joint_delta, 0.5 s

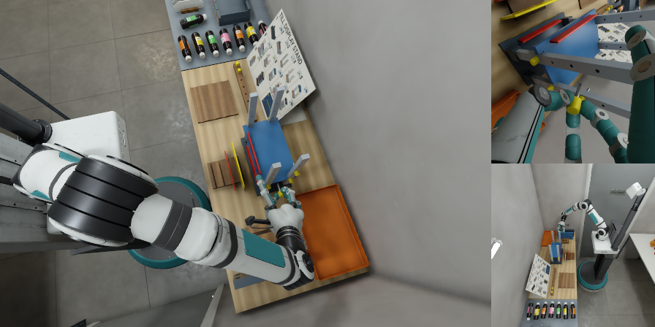R joints 36 44 91 50 75 -78, 596 -158 299, 23 75 -62, 91 7 42, 9, tips 0 -12 145, 90 -29 145, 8 11 146, -7 10 146, -89 -29 145. Torso joints 838. Base. Camera 433 -253 1026, 11 29 -95, 96 -26 3

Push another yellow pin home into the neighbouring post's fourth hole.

R488538504506490584497t500524483i501500500m487479483r513481484l500500500 B500500500
